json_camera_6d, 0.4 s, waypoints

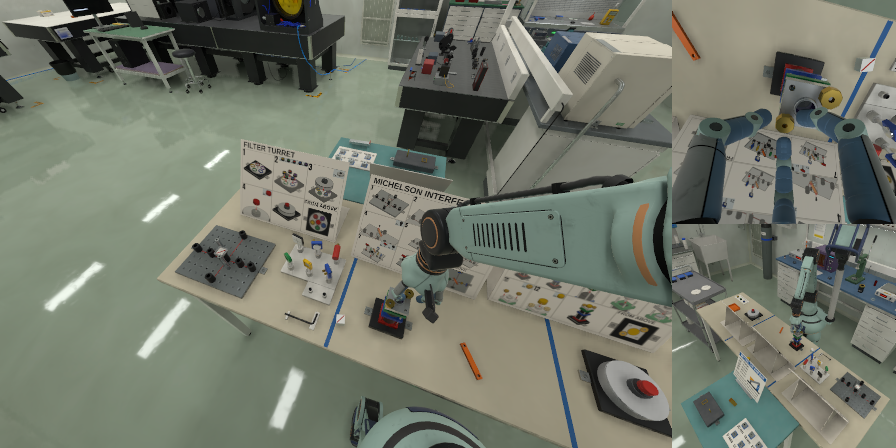R 184 167 548, 1 63 78, -78 -48 39, 31, tips 0 -24 147, 20 12 147, -20 11 147. Base. Camera 699, 0 -63 -78
{"arm": {"position": [0.184, 0.167, 0.548], "rotation": [-0.622, 0.614, -0.487, -0.783, -0.483, 0.392], "gripper": 0.031, "thumb": [0.000, -0.024, 0.147], "index": [0.020, 0.012, 0.147], "middle": [-0.020, 0.011, 0.147]}, "base": [0.000, 0.000, 0.000]}

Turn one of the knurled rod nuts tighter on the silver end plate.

{"arm": {"position": [0.183, 0.170, 0.550], "rotation": [-0.623, 0.613, -0.486, -0.782, -0.483, 0.393], "gripper": 0.005, "thumb": [0.000, -0.013, 0.147], "index": [0.016, 0.009, 0.146], "middle": [-0.012, 0.007, 0.147]}, "base": [0.000, 0.000, 0.000]}
